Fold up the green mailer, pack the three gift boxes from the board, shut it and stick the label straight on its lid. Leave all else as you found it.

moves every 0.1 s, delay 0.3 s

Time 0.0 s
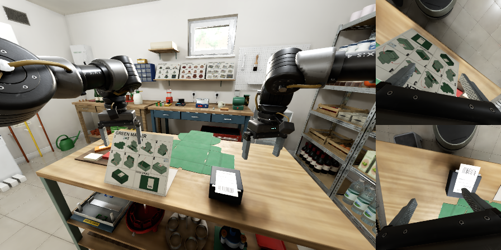C521 R561561343500600500401500485110e599489292 L434557358500600500401500485110e430498294 E492521

hold
R500498500 L500498500
R500493500e500493500 L500493500e500493500
R500487500e500486500 L500487500e499486500
R500480499e500480500 L500480499e499480500
R500475499e499478499 L500475499e504479500
R500473500e498476499 L500473500e506477499
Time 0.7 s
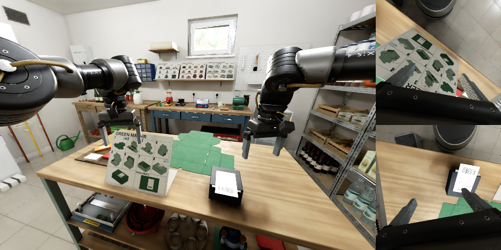C521 R561561343500600500401500485110e599490292 L434557358500600500401500485110e431499294 E492521

R500475500e498477499 L500475500e505478500
R500477500e499478500 L500477500e502479500
R500478500e500478500 L500478500e500478500
R500478500e500478500 L499478500e500478500
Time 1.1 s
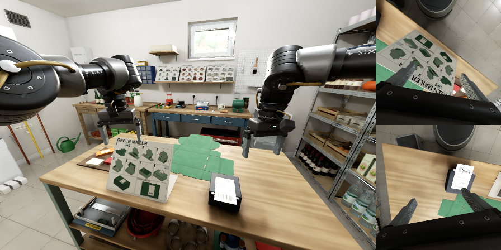C521 R561560343500600500401500485110e598490292 L434555358500600500401500485110e432499294 E492521

R500478499e500478500 L499478500e500478500
R500479499e500479500 L500479500e500479500
R500479500e501479500 L500479500e499479500
R500479500e500479501 L500479500e499479500
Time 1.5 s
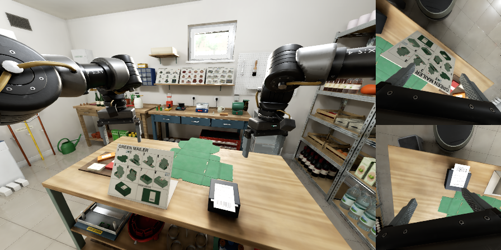C521 R561559343500600500401500485110e598489292 L434555358500600500401500485110e433499294 E492521

R500479500e500479501 L500479500e499478500
R500480500e500479501 L500480500e499479500
R500480500e501479500 L500479500e499479500
R500482500e502480501 L500482500e495479501
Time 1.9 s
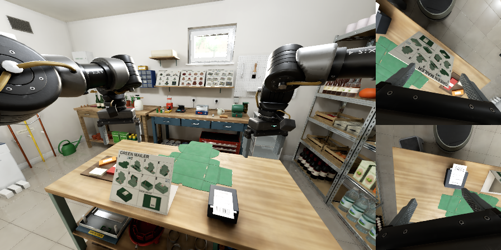C521 R561559343500600500401500485110e598488292 L434555358500600500401500485110e432498294 E492521

R500488500e503485502 L500488500e492483501
R499495500 Le495492501
R499499500 L500499500
hold
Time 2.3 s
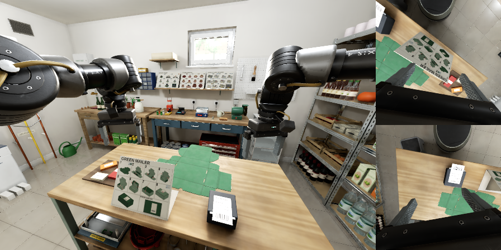C521 R561561343500600500401500485110e598490292 L434556358500600500401500485110e432499294 E492521

hold
L500499499
hold
E503509
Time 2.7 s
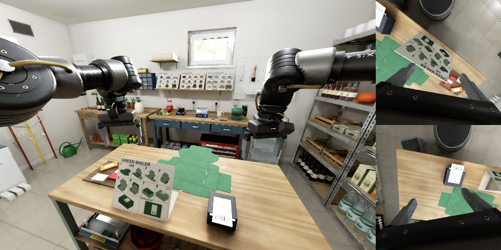C521 R561562343500600500401500485110e599489292 L434557358500600500401500485110e430498294 E492521

E510532
E519563
E526588
E528595
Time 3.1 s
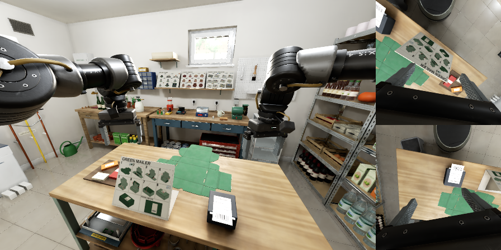C521 R561561343500600500401500485110e599489292 L434557358500600500401500486110e431498294 E492521

E524580
E515549
hold
hold
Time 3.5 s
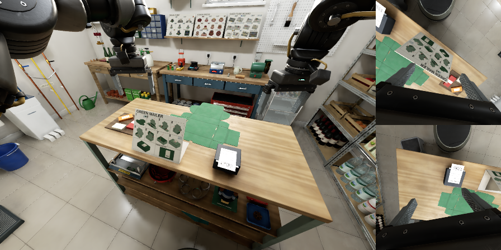C542 R573553339500600500400500496110e605481284 L449549368500600500400500496110e438490305 E498542

hold
hold
hold
hold
